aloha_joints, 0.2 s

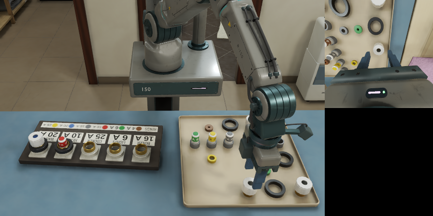R joints -25 46 -9 74 7 61 -79, 646 211 81, 1 -1 -100, 100 7 1, 51. Torso joints 473. Base. Camera 1145 -11 710, -77 0 -64, 1 100 -1
[-0.443, 0.800, -0.161, 1.285, 0.121, 1.062, -1.373, 0.46, 0.473, 0.000, 0.000, 0.000]

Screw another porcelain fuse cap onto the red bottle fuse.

[-0.439, 0.798, -0.158, 1.300, 0.124, 1.041, -1.378, 0.46, 0.473, 0.000, 0.000, 0.000]
